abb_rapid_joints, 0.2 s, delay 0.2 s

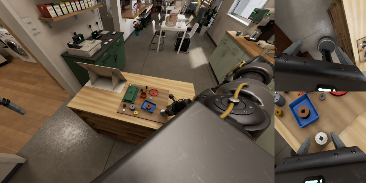R joints 70 88 -141 133 14 -40 -105, 288 -427 67, 49 8 -87, 15 -99 0, 68. L joints 119 36 -113 94 -84 23 144, 549 316 360, 0 0 -100, 0 -100 0, 110. Torso joints 870. Head -35 49. Camera 115 -44 713, 53 -37 -76, -57 -82 0
T_ROB_R: MoveAbsJ [70.0,87.6,-141.2,133.1,14.3,-39.6,-105.5], vmax, fine, tool0;
T_ROB_R: g_MoveTo 68.4;
T_ROB_L: MoveAbsJ [118.9,36.4,-112.8,93.6,-83.9,22.6,143.8], vmax, fine, tool0;
T_ROB_L: g_MoveTo 110.0;
Set_torso [870.5];
Set_head [-34.5,49.5];

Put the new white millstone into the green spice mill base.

T_ROB_R: MoveAbsJ [53.8,82.9,-130.1,128.5,20.7,-38.7,-107.1], vmax, fine, tool0;
T_ROB_L: MoveAbsJ [118.9,36.4,-112.7,93.7,-83.9,22.6,143.8], vmax, fine, tool0;
